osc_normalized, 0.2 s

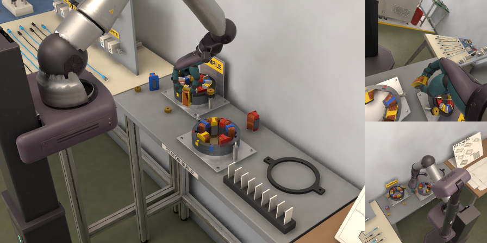R 472 79 1016, 0 0 -100, -61 79 0, 20, tips 15 28 124, 23 64 126, 6 63 125, -10 42 56, -22 42 51. Base. Camera -268 -969 1806, 46 67 -58, 81 -58 -2

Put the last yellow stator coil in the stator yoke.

[0.080, -0.329, -0.002, 0.001, 0.001, -0.066, 0.88, 0.000, 0.000, 0.000, 0.000, 0.000, 0.000, 0.000, 0.000, 0.000, 0.000, 0.000, 0.000, 0.000, 0.000, 0.000, 0.000, 0.000, 0.000]
